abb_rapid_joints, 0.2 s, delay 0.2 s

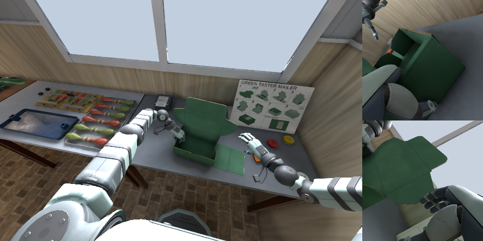R joints 110 48 2 113 -63 15 -106, 510 -222 141, 61 27 -75, 56 53 64, 66, tips 13 0 104, 18 79 105, 4 78 105, -10 79 102. L joints 77 7 -4 20 -75 -45 -50, 532 113 20, -2 -7 -100, 26 96 -7, 3, tips 13 -26 104, 17 -42 105, 5 -42 104, -11 -40 102. Torso joints 766. Base. Camera 130 15 696, 64 14 -76, 21 -98 0
T_ROB_R: MoveAbsJ [110.5,48.4,1.8,113.3,-62.7,15.2,-106.3], vmax, fine, tool0;
T_ROB_R: g_MoveTo 66.2;
T_ROB_R: Set_thumb [12.7,-0.2,104.3];
T_ROB_R: Set_index [17.6,78.8,105.1];
T_ROB_R: Set_middle [3.8,78.4,104.7];
T_ROB_R: Set_ring [-10.3,79.4,101.9];
T_ROB_L: MoveAbsJ [76.8,7.2,-4.2,20.0,-75.3,-44.8,-50.1], vmax, fine, tool0;
T_ROB_L: g_MoveTo 3.5;
T_ROB_L: Set_thumb [12.7,-25.8,104.3];
T_ROB_L: Set_index [16.6,-42.2,105.2];
T_ROB_L: Set_middle [4.7,-41.5,104.2];
T_ROB_L: Set_ring [-11.4,-39.9,102.4];
Set_torso [766.0];
Set_base [0.0,0.0,0.0];

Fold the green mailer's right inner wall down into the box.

T_ROB_R: MoveAbsJ [92.9,51.9,7.8,94.0,-68.6,5.9,-91.4], vmax, fine, tool0;
T_ROB_R: g_MoveTo 66.4;
T_ROB_R: Set_thumb [12.7,-0.7,104.3];
T_ROB_R: Set_index [17.7,78.6,105.1];
T_ROB_R: Set_middle [3.7,78.2,104.7];
T_ROB_R: Set_ring [-10.4,79.2,101.9];
T_ROB_L: MoveAbsJ [76.4,7.3,-2.7,20.6,-73.8,-45.9,-51.6], vmax, fine, tool0;
T_ROB_L: g_MoveTo 0.0;
T_ROB_L: Set_thumb [15.8,-52.3,93.1];
T_ROB_L: Set_index [16.4,-25.7,97.1];
T_ROB_L: Set_middle [3.6,-34.9,100.3];
T_ROB_L: Set_ring [-10.1,-35.6,100.4];
Set_base [-0.1,-0.1,0.0];
